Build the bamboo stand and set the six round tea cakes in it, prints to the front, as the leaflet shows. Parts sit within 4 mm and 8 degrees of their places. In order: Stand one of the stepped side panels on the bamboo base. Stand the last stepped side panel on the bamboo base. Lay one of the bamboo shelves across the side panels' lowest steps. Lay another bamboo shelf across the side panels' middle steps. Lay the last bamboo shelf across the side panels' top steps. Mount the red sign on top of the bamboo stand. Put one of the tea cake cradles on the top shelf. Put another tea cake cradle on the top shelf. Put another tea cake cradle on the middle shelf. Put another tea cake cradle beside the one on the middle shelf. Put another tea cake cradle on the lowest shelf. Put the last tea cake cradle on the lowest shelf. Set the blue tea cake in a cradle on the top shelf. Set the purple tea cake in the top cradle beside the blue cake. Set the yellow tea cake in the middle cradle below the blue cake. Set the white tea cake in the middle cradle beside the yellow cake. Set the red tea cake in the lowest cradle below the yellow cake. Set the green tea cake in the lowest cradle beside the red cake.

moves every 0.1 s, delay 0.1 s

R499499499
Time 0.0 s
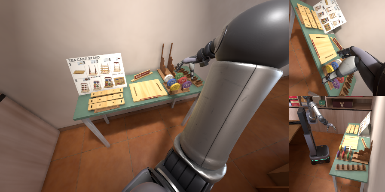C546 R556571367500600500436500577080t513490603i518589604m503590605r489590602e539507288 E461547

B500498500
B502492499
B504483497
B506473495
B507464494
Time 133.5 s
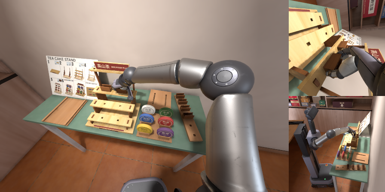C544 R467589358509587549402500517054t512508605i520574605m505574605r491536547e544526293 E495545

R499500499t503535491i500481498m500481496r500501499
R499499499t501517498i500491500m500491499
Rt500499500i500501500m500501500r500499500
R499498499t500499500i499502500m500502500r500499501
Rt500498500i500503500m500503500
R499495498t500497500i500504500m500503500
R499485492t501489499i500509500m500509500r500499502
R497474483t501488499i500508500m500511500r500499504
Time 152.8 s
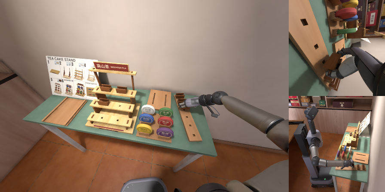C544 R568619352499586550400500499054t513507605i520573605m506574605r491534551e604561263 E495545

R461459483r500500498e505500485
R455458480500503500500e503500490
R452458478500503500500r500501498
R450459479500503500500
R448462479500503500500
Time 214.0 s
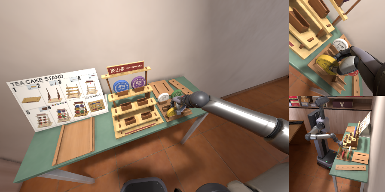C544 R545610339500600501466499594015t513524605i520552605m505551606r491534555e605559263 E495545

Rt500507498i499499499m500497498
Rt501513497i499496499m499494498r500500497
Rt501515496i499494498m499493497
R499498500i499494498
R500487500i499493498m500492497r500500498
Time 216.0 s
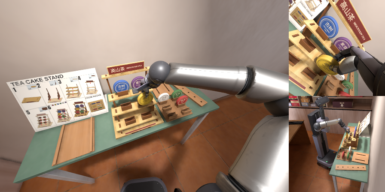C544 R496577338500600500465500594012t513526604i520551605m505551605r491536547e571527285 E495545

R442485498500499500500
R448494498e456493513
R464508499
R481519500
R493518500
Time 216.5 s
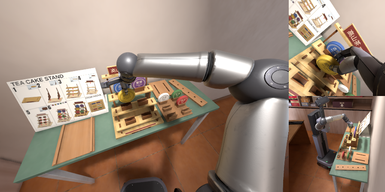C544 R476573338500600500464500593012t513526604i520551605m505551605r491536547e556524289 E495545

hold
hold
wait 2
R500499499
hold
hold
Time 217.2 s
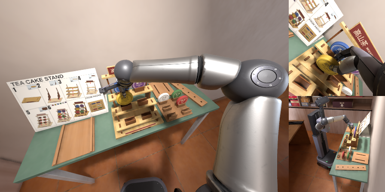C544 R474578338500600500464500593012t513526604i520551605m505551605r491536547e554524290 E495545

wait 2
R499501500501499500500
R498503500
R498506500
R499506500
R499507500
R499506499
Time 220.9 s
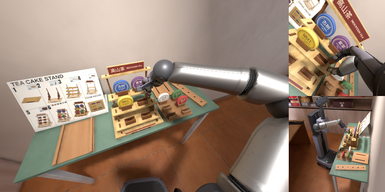C544 R509581343499600500464499593028t512519605i520559605m506559606r492534555e583535281 E495545

R543529533500501499500
R537528535500501499500
R532529537
R528529538
R525527538500501499500
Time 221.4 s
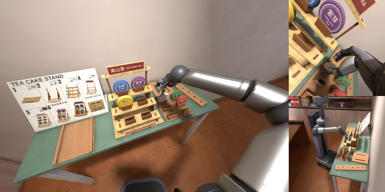C544 R525592356500600500465500594028t512519605i520559605m506559606r492534555e587542282 E495545

R522524534e495516514
R517519526
R510511515
hold
R500500501
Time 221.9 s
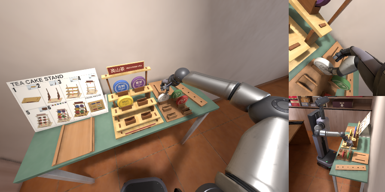C544 R534602370500600499466501594028t512519605i520559605m506559606r492534555e585548287 E495545

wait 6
R499498499
hold
hold
hold
R499512498t500504500i500497500m500496500
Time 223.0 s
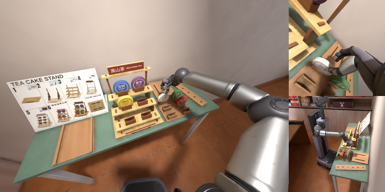C544 R534602370500600499466501594028t512519605i520559605m506559606r492534555e585548288 E495545

R499523497t500506500i500495500m500494500
R499526497t500506500i500495500m500494500
R499518498t500505500i500495500m500494499
R499509499t500505500i500495500m500494499
Rt500501500i500494500m500499500
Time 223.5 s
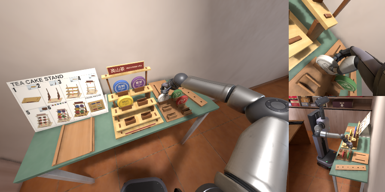C544 R534609369500600500466501594015t512525605i520553606m506552606r492534555e585549288 E495545

Rt500502500i500498500m500499500
Rt501508498i500498499m499497499
Rt502514495i499496498m499494497r500500498
Rt502517494i499493497m499492496
Rr500500498
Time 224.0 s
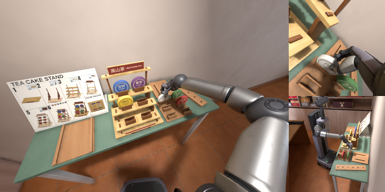C544 R534610369500600500466501594013t512526605i520552606m505552606r492534555e585550288 E495545

R499497499r500500498
R499486499r500500498
R499473499r500500498
R498462495
R495458489t501515495r500500498e505489490
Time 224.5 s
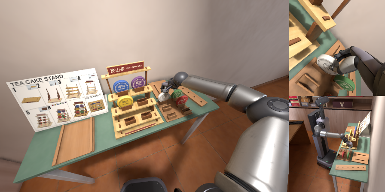C544 R534605369500600499466501594012t513527604i520551605m505551605r492534551e585548288 E495545

R491457476
R486457464
R479457455500499500500r500501498
R474457452
R467458456500499500500
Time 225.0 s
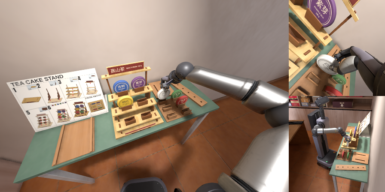C544 R529588357500600500465500594012t512527604i520551605m505551605r492535549e588543281 E495545

R460459462
R450464473500499500500r500501499e479476504
R443471483e468476512
R441483496e461480519
R445496506500499500500
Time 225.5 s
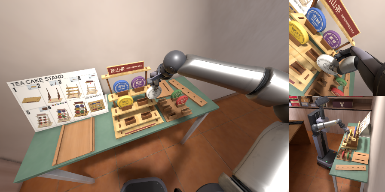C544 R508572344500600500464500593012t512527604i520551605m505551605r491536547e579531281 E495545

R460511508
R477522506
R491519502
R497511500
hold
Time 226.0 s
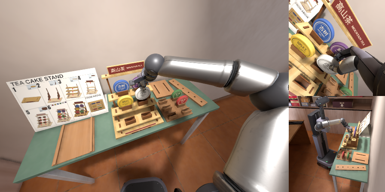C544 R498577347500600500464500593012t512527604i520551605m505551605r491536547e571529286 E495545

hold
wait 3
R499500499
R498502500500499500500
R497504500500498500500
R498506500
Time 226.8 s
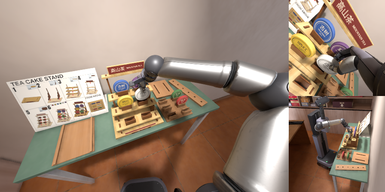C544 R497578347500600500464500593012t512527604i520551605m505551605r491536547e571529286 E495545

R498506499
R499507499
R499506499
R499506499
R499506499
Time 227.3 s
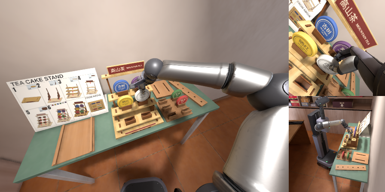C544 R497581347500600500462500593012t512527604i520551605m505551605r491536547e571530287 E495545

R499506499
R499507499
R499506500
R499507499
R499505499
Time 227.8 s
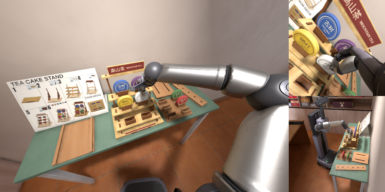C544 R497584347500600500462500593012t512527604i520551605m505551605r491536547e571531288 E495545

R499503499
hold
hold
Rt500509498i499495499m500496499
R499500499t500502500i500499500m500499500
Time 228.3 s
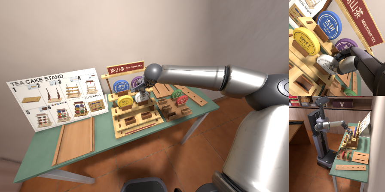C544 R497585347500600500462500593012t512527604i520551605m505551605r491536547e571531288 E495545

R499498499t500499500i500501500m500501500
R499495499t501498500i500503500m500503500
R499482499t501497500i500504500m500504500e502499498
R502470500t500494500i500506500m500506500r500499501
R516473503t500495500i500505500r500499504
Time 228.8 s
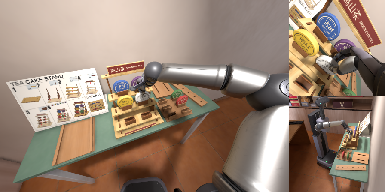C544 R497582347500600500462500593019t512523605i520555605m505555606r491536547e571531287 E495545

R531487506r500499504
R544504509500501500500r500499505
R550514511m500501500r500499504
R552519512r500499504e533523488
R552521512500501500500e532525488
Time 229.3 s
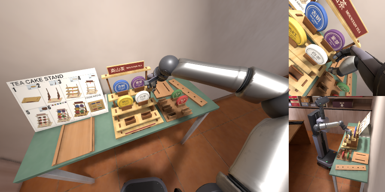C544 R514581351500600500463500593028t512519605i520559605m505559606r492534554e582535282 E495545

R552521512e530526487
R553521512
R553521512500501500500
R552521512
R552521511500501500500
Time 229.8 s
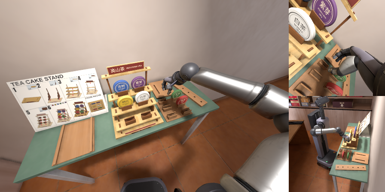C544 R537590356499600500464500593028t512519605i520559605m505560606r492533555e593546277 E495545

R552521512500502499500
R552521512
R551521512
R547519510
R539515508501501500500
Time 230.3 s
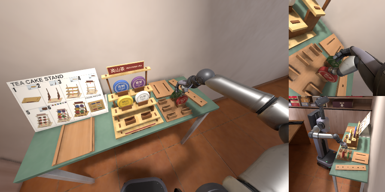C544 R557598361500600500465500594028t512519605i520559605m505560606r492533555e598551273 E495545

R525509505
hold
R503500501
Re501504500
hold
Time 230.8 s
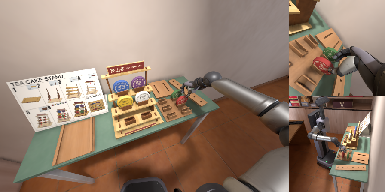C544 R565602363499600501466499594028t512519605i520559605m505560606r492533555e600555272 E495545

hold
hold
hold
R498512499t501507500i500495500m500494500
R499524500
R499526500t500506500i500495500m500494500
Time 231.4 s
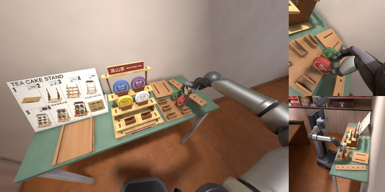C544 R565604363500600501466499594022t512522605i520557605m505557606r492533555e600556272 E495545

R499519500t500506500i500494500m500494500
Rt500506500i500495500m500494500
R499504499t500502499i499498500m500498499
Rt501508497i499498499m500497498
Rt501513495i499495498m500495497r500500498
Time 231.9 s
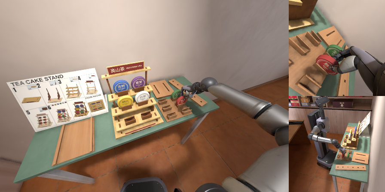C544 R565610364500600501466499594014t512525606i520552606m505552606r492533555e600557273 E495545

Rt502516495i499493498m500493497
Rr500500497
hold
R499498499i499493497r500500498
R499486499r500500498
R499473499
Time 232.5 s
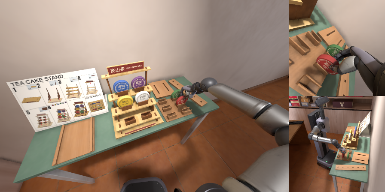C544 R565610363500600501466499594012t513527604i520552605m505552605r492533552e600557272 E495545

R494461498r500500498
R487458494500499500500
R472458487r500501498
R458459480
R448462475e495485500
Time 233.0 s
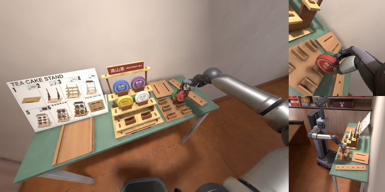C544 R560595361499600501466499594012t513527604i520552605m505552605r492534549e599553271 E495545

R443465473500499499500r500501499e493484502
R441470472
R439476471
R436482469
R435489468r500501499
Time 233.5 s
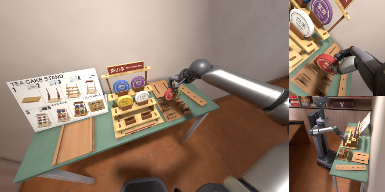C544 R533581348500600501465499594012t513527604i520552605m505552605r492535548e594543273 E495545

R435494468500499501500e477477514
R435498469e474477516
R434502469e468476518
R434504469499499500500e462474518
R434507469e457475518
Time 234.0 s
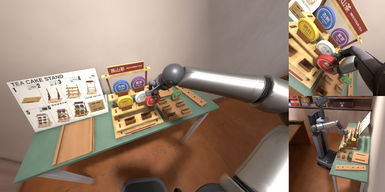C544 R506581335500600500464500593012t513527604i520552605m505552605r492536547e582532280 E495545

R435508469500498500500e454477518
R439512471e453480517
R446515474e455485515
R462522481
R478526488
